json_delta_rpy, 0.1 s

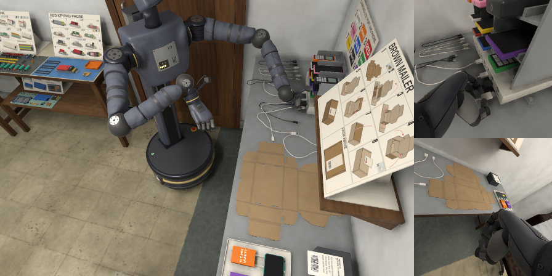R 504 -58 969, 0 0 -100, 100 0 0, 12, tips 17 28 106, 17 66 108, 6 44 74, -10 40 66, -22 39 60. L 599 515 796, 42 27 -87, 65 -75 8, 4, tips 18 -33 107, 18 -59 108, 7 -45 62, -10 -43 56, -22 -42 50. Base. Camera 1133 -464 1804, -54 34 -77, 60 80 -6

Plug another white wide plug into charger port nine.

{"left": {"position": {"x": 0.4, "y": 0.4, "z": -0.6}, "rotation": {"roll": 0.2, "pitch": 0.2, "yaw": 0.0}, "grip": 0.00}}
